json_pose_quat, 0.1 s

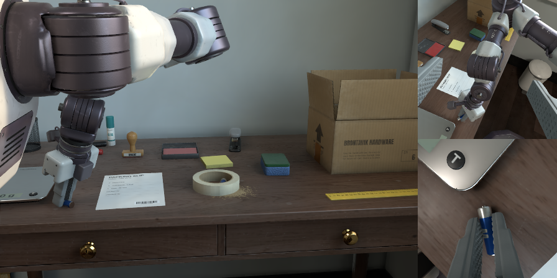R 399 -63 4, 20 33 -92, 85 -53 0, 13. L 327 -13 463, 28 -82 -50, -96 -28 -8, 104. Camera -460 -310 379, 96 -9 -27, -9 -100 0
{"right": {"position": [0.399, -0.063, 0.004], "rotation": [0.095, -0.857, -0.478, -0.169], "gripper": 0.013}, "left": {"position": [0.327, -0.013, 0.463], "rotation": [0.274, 0.680, -0.536, 0.419], "gripper": 0.104}}

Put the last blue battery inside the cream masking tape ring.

{"right": {"position": [0.401, -0.069, 0.027], "rotation": [0.093, -0.862, -0.468, -0.172], "gripper": 0.009}, "left": {"rotation": [0.274, 0.679, -0.536, 0.420]}}
